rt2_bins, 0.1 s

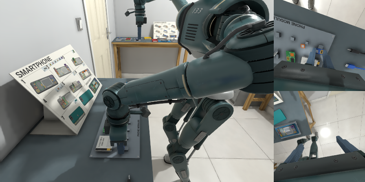R 360 -289 1131, 0 0 -100, 0 -100 0, 110. L 410 401 872, 0 0 -100, -8 100 0, 23. Base. Camera 347 716 1280, 3 -86 -50, -100 -3 0

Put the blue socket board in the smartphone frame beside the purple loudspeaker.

0 128 128 128 128 128 128 0 128 127 137 128 128 128 210 128 128 128
